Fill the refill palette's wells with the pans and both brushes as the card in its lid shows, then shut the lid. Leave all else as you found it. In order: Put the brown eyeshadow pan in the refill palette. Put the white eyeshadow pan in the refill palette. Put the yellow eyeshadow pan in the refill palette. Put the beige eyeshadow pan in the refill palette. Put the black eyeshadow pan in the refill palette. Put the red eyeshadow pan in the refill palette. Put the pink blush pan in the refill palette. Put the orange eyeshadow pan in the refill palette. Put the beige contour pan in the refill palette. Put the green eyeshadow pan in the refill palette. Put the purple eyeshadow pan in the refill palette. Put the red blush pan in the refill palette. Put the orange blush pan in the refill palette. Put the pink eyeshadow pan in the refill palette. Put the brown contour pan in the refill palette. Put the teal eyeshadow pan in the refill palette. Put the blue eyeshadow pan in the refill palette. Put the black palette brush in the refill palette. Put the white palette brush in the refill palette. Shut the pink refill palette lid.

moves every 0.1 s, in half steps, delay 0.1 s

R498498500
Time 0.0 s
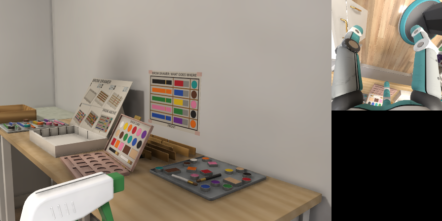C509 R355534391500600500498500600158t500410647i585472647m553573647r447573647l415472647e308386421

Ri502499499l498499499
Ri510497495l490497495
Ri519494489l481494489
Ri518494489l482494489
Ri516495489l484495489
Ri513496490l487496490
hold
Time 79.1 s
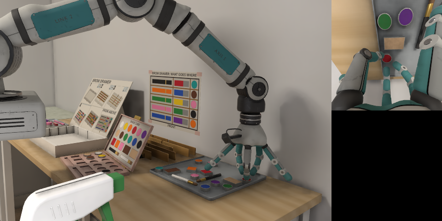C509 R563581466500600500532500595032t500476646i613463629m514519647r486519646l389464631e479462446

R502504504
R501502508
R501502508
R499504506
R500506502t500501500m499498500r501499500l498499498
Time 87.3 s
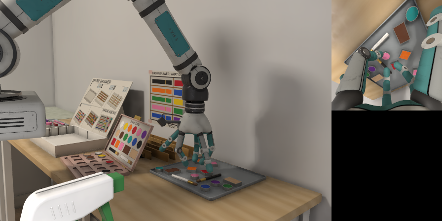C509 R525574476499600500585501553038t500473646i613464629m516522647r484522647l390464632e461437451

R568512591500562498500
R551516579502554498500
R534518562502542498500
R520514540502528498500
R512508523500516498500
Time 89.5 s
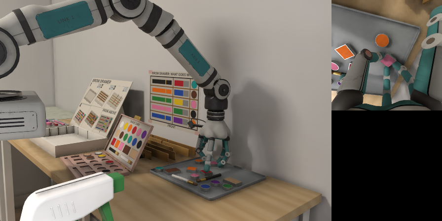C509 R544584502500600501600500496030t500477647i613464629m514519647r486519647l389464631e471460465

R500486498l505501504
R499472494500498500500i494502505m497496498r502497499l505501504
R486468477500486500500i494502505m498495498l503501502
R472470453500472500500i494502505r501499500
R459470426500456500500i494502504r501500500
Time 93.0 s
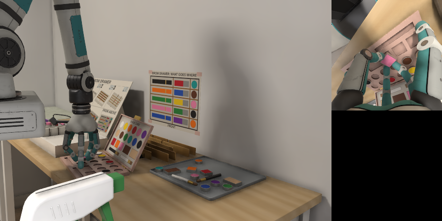C509 R432580498500600500586500550026t500478646i594470642m513518647r488516645l399467639e419421468

R500496496500514500500
R499492494500528500500
R499494494500534500500
R499500494500536500500
R499502494500528500500
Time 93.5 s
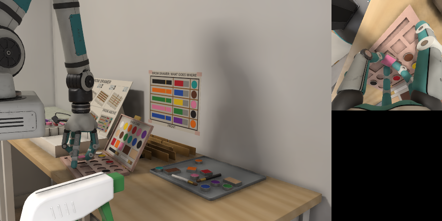C509 R432579497500600500595500531027t500478646i594470642m513518647r488516645l399467639e419420467

R501502494500516500500
R500500496
R500500498500502500500
hold
hold
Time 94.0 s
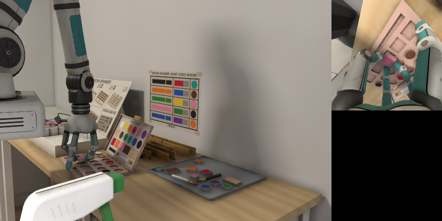C509 R432580497500600500598500520027t500478646i594470642m513518647r488516645l399467639e419420468

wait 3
R498504500
R498510500500502500500t500502500m497495498r501500500
R498510500t500501500m499498499
R500506500t500500499m500501500r500501500
R500502498t500500499m501501500r499501500
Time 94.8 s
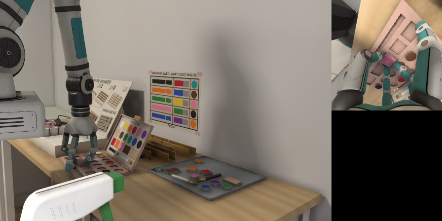C509 R432582497500600500598500520027t500478647i594470642m513519647r488516645l399467639e420422470

Rt500499499m501501500
Rm501501500r499501500
Rt500497500m502502500r498502500
R500496498
R500494498t500499500
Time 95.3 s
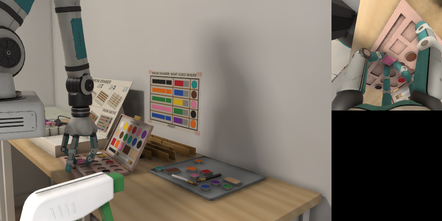C509 R432582497500600500598500520031t500476646i594470642m514520647r487517645l399467639e420422470

Rt500499501i509497495r499502501l495499496
Ri511496493r498503501l494498495
Rt500499501i512496492l491497492
Rt500499500i510496492l492498493
R498496498i509497493
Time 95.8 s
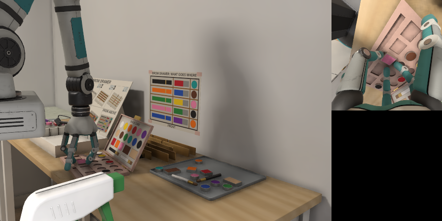C509 R432582497500600500598500520036t500474647i603467637m516522647r485521646l393465635e420422470

R498482498l497499497
R500470498i504499497
R500478498
R502492502t500498500i501500499m501502500r499502500l499500499
R512498523t500495500m503504500r497505500
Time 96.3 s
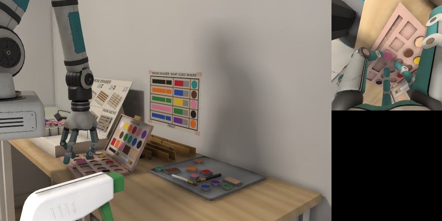C509 R432577497500600500598500520038t500473646i612464630m516522647r484521646l388463629e418419466

R520500542t500494500m504505500r496505500
R518502540m503504500
R512502525
R507508511
R502514502
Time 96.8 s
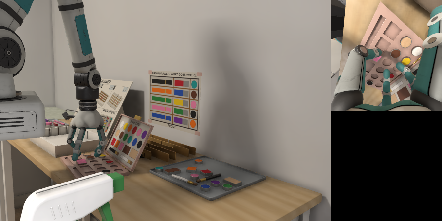C509 R436578506500600500598500520050t500467646i613464629m519527647r481526646l387464629e419421470

R500512498
R500508498
R501504494
R503500492
R503498490
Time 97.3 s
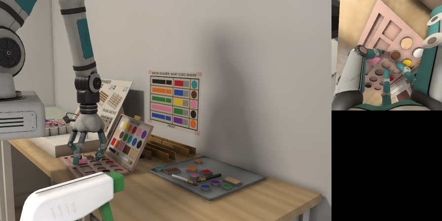C509 R436581506500600500598500520050t500467646i613464629m519527647r480527646l387464629e421423472

R503498490
R503498492
R503498492
R503498494
hold
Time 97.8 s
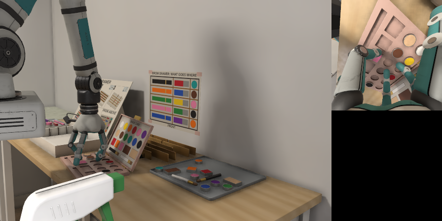C509 R437581504500600500598500520050t500467646i613464629m520527647r480527646l387464629e422423471

R500490498
R500484498
R498488498
hold
hold
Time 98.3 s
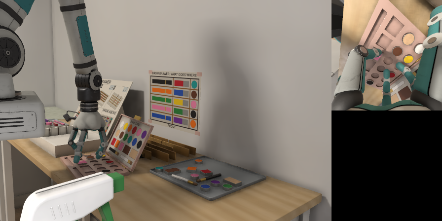C509 R437579504500600500598500520050t500467646i613464629m520527647r480527646l387464629e421422470

hold
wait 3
R512490477502492500500t500503500m498497500r502498500
R529482452502484500500t500505500m497496500r504495500
R547478426500476500500m497496500r506493500
R561478411500470498500t500505500m497495500r503496500
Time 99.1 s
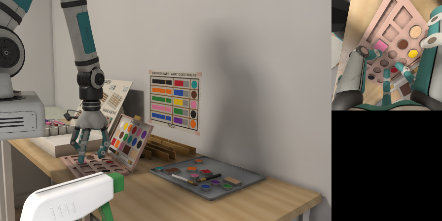C509 R442577497500600501596500528044t500470646i613464629m518524647r482524646l387464629e422420465

R571484406500466498500t500505500m497495500r503496500
R579492409498466500500t500502500m499498500r500499500
R586496416498466500500t500503499i498500502m498497499r502497499l502500502
R594498423498464498500t500501500i500499500m499499500r500499500l500499500
R603500433498464498500t500502499i500500501m498498499r501499499l500500501
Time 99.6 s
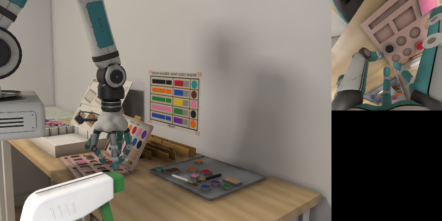C509 R463574473499600501582500557033t500475646i612464630m515520647r486519646l388464629e430417451

R609500448498466498500t500504498i496501504m497496498r502497498l504501504
R615500469498466498500t500505498i494502505m497496498l506502505
R619500491498466498500i493503506r502497499l508503507
R617500517498466498500i495502505l506502505
R611498537498466498500t500496502i507498493m502503501r498503502l494498495
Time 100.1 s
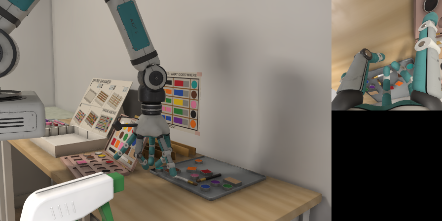C509 R494574465499600501559500581024t500481644i604466637m512516645r488516644l394465635e445423445

R601498558498466498500i510497491m502503502r498503502
R592498573500466498500i507497494m502503502
R580500586500466498500i504498496
R569502595500466498500
R557506600502468498500
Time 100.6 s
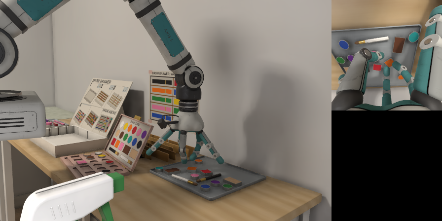C509 R521574484499600500529500596030t500476646i612463630m514519647r486519646l388463630e457435454

R547512597502470498500i502500498
R536518584502474498500i502500498
R524518565502482498500
R514512542502490500500
R508508525i505498496
